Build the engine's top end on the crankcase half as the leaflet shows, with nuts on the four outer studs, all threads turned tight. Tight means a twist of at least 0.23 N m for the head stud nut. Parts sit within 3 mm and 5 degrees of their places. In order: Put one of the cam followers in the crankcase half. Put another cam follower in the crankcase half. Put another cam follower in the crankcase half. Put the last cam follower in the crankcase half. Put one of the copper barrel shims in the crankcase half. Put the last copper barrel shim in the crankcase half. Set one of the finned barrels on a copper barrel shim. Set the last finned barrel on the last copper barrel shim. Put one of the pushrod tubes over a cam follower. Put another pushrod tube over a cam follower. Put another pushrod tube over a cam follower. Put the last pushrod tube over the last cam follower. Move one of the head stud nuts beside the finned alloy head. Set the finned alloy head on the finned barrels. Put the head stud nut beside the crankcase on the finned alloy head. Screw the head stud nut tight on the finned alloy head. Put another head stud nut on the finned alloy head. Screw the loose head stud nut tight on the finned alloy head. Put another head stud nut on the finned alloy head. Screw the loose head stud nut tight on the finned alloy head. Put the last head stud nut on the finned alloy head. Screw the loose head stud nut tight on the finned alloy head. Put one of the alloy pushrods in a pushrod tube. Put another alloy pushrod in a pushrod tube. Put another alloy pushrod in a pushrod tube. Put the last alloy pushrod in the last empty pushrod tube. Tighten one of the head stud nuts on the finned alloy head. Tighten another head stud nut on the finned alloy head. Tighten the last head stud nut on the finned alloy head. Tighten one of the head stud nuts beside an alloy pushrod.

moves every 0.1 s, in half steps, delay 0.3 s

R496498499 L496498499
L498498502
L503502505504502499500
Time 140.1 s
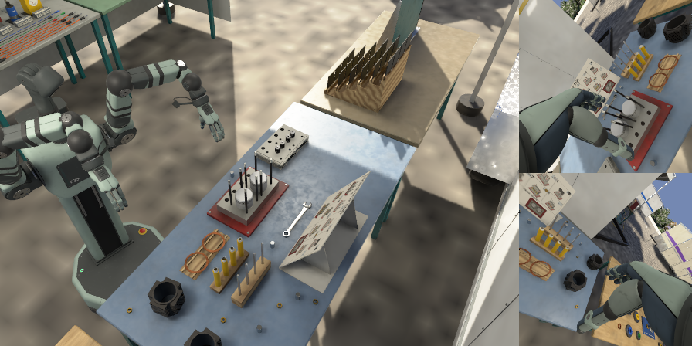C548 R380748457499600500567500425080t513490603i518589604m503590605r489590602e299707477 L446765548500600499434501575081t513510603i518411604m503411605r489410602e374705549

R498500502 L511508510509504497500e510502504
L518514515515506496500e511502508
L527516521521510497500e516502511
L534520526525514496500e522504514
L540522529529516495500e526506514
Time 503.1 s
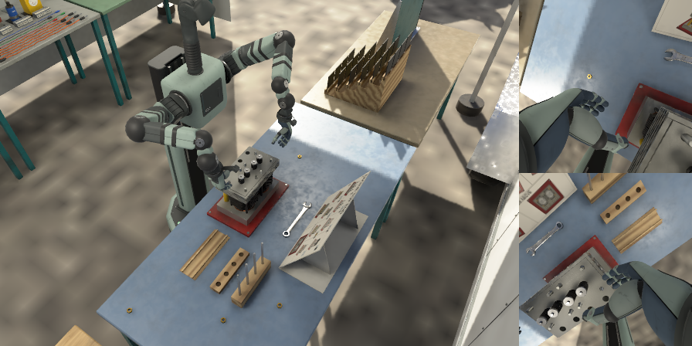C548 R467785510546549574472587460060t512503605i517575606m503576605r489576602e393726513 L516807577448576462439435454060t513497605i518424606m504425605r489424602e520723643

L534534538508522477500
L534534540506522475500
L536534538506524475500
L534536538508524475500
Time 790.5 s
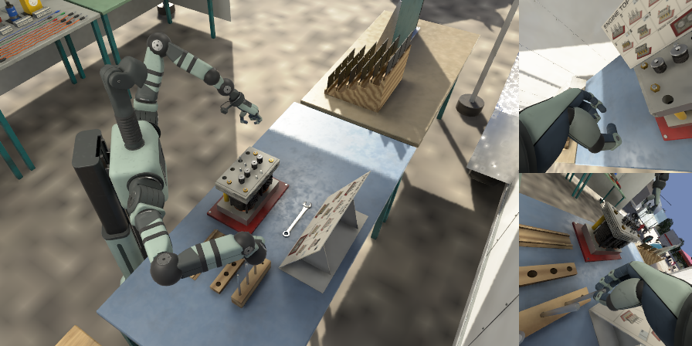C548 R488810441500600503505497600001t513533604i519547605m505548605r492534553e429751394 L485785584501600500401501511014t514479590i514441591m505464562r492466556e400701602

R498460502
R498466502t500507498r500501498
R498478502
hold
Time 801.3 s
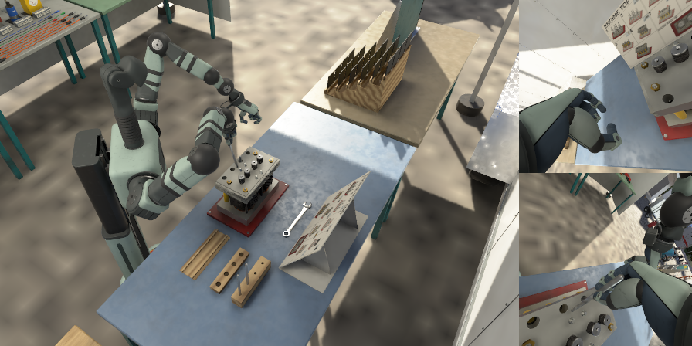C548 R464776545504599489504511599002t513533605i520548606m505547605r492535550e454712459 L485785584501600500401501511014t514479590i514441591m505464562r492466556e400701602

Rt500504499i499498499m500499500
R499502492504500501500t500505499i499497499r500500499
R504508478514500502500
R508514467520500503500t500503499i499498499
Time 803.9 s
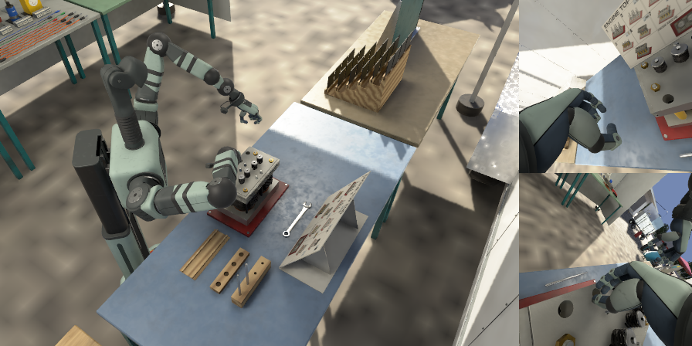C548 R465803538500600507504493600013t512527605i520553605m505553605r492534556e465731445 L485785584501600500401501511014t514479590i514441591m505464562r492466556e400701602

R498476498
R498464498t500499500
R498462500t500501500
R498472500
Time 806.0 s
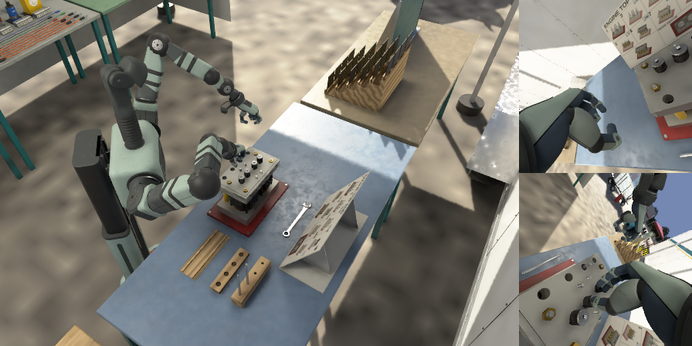C548 R472785528513599499543496590016t513525605i520554605m505554605r492534556e454715442 L485785584501600500401501511014t514479590i514441591m505464562r492466556e400701602

hold
hold
Rt499496501i499506502m500497498
Rt499486502i498517503m499487488
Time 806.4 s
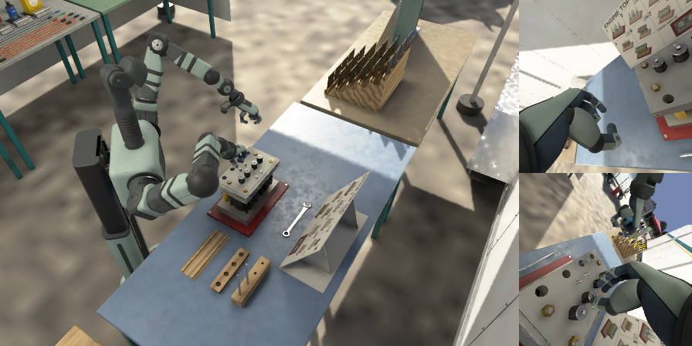C548 R473785527513599498545496589016t513525605i520554605m505554605r492534556e454715442 L485785584501600500401501511014t514479590i514441591m505464562r492466556e400701602

Rt499474501i496527501m499481472
Rt501471498i494528497m500485466
Rt500477497i495519496m501495473
Ri496509497m501500486
hold
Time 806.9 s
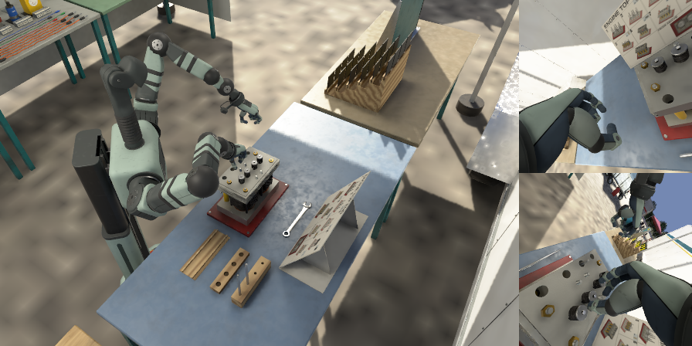C548 R473785527513599498545496589037t512507607i518576608m504538585r492534556e454715442 L485785584501600500401501511014t514479590i514441591m505464562r492466556e400701602

Rm500501496
hold
B500504498
Rt501500500 B499510495
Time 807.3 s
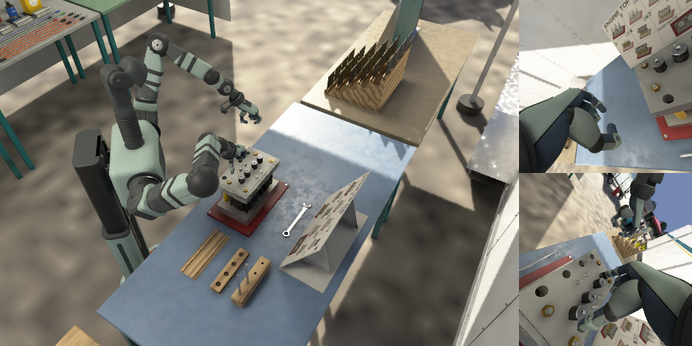C548 R473785527513599498545496589060t512490603i513589604m505536564r492534556e454715442 L485785584501600500401501511014t514479590i514441591m505464562r492466556e400701602

B498516491
B498522488
B498529485
B498536482
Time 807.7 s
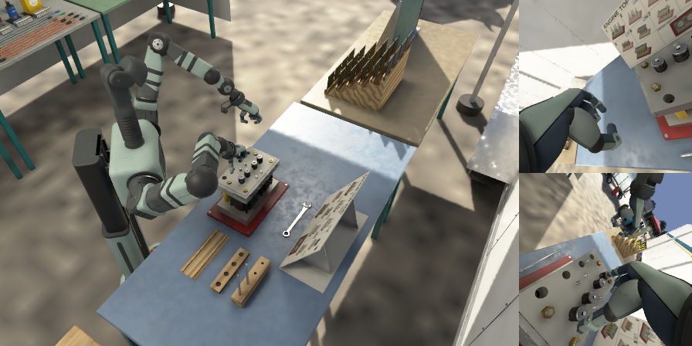C548 R472785529513599498546496588061t513490603i513589604m505537562r492534556e452715444 L485785585501600500401501513014t514479590i514441591m505464562r492466556e401701605

B497541479
B497546476
B496550473
B496554471
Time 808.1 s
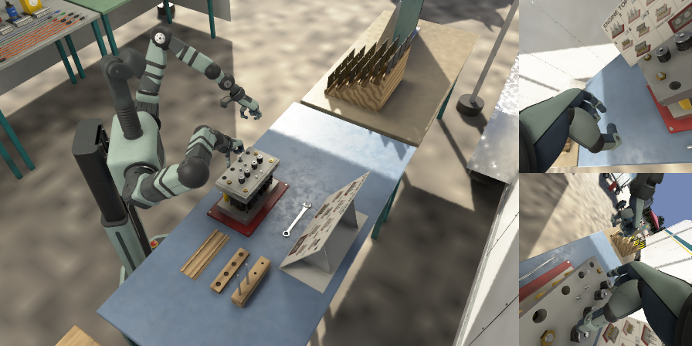C548 R469785538513599497551496586061t513490603i513589604m505537562r492534556e444715455 L485785594501600500402501518014t514479590i514441591m505464562r492466556e402701618

B496557470
B496561468
B496563467
B496564466
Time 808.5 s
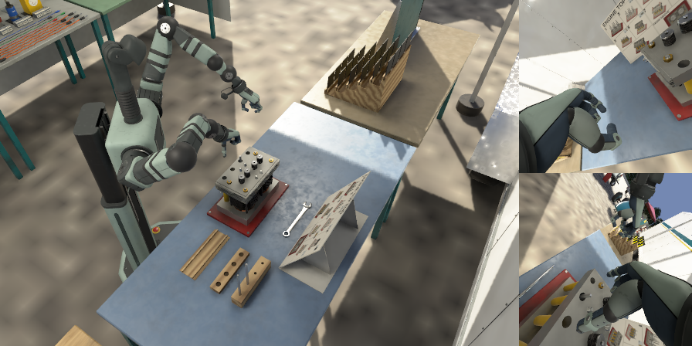C548 R465785553513599496559496581061t513490603i513589604m505537562r492534556e433715472 L486785607501600500404501527014t514479590i514441591m505464562r492466556e405701638

B496565466
B496565466
B497564466
B497563467
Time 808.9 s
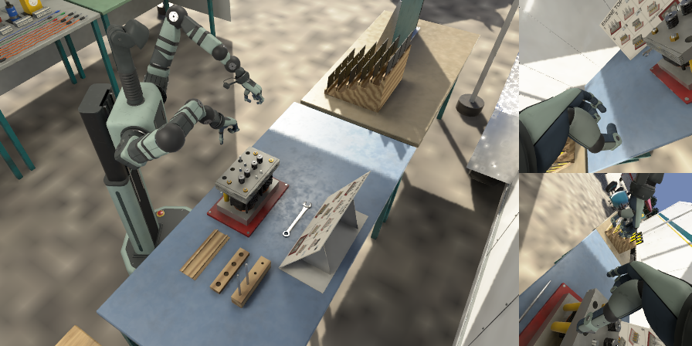C548 R462785571512599494567496574061t513490603i513589604m505537562r492534556e422715494 L489785623501600500407501537014t514479590i514441591m505464562r492466556e412701662

B496561468
B496558469
B496555471
B497551473
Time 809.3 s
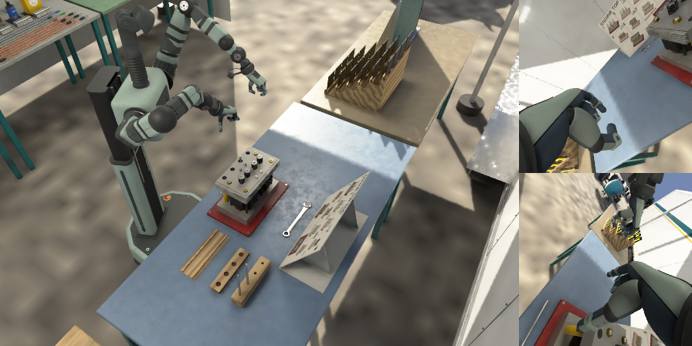C548 R462785589512599493574496567061t513490603i513589604m505537562r492534556e413715516 L494785638501600500411501546014t514479590i514441591m505464562r492466556e421701684

B497546476
B497541478
B497536481
B498530484
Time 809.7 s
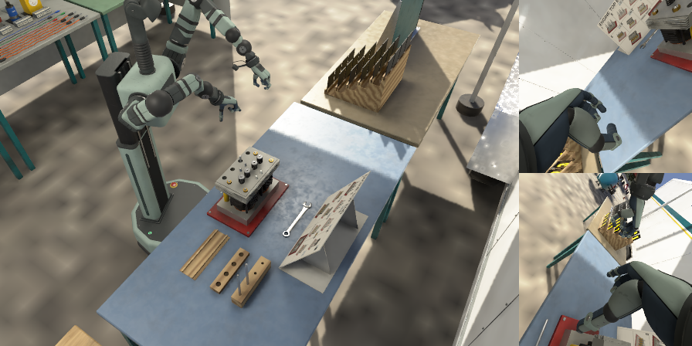C548 R462785604511599492579496561061t513490603i513589604m505537562r492534556e408715535 L498785650501600499415501553014t514479590i514441591m505464562r492466556e430701702

B498523488
B498517491
B499511494
hold
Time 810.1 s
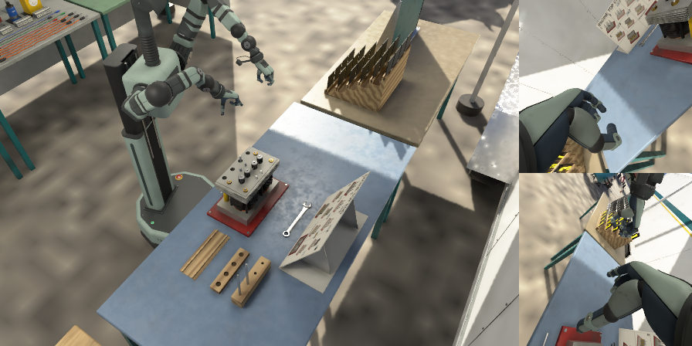C548 R464785613511599491582496556061t513490603i513589604m505537562r492534556e406715546 L502785657500600499418501558014t514479590i514441591m505464562r492466556e436700712

hold
hold
R498508488498506500500t500508501i500497501
R499520480496512499500t500511497i500494501
